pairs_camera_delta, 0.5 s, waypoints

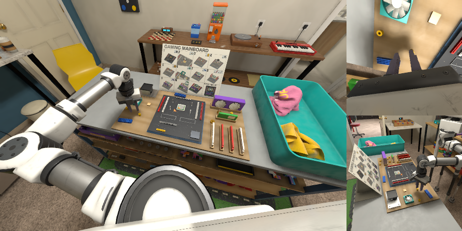R -224 -37 660, 0 63 78, 96 -21 18, 26. Base. Camera 1370, 0 -63 -77

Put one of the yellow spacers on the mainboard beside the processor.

position x=+18 y=+10 z=+5 rotation rx=-0.1 ry=+0.1 rz=-0.1 | base forward=+0 left=+0 turn_left=+0.0
